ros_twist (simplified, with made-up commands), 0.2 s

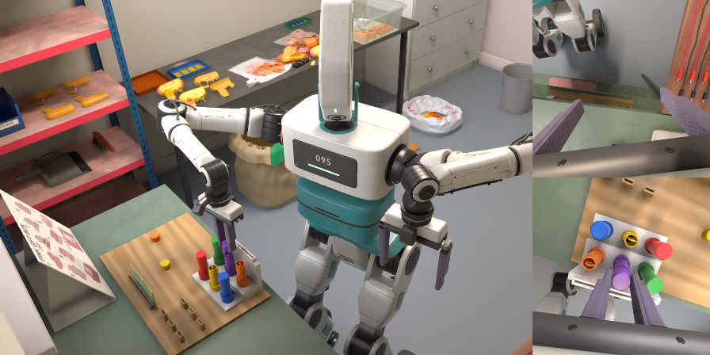R 366 -196 157, 0 0 -100, -8 -100 0, 30. L 289 333 285, 0 0 -100, 0 100 0, 128. Base. Camera 1161 690 1259, -60 -53 -60, -61 79 -9

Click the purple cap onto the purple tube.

right_twist: {linear: {x: 0.002, y: 0.000, z: -0.034}, angular: {x: 0.00, y: 0.00, z: 0.00}}
right_gripper: {position: 0.021}
left_twist: {linear: {x: 0.000, y: 0.000, z: 0.000}, angular: {x: 0.00, y: 0.00, z: 0.00}}
left_gripper: {position: 0.128}
cmd_vel: {linear: {x: 0.000, y: 0.000}, angular: {z: 0.00}}
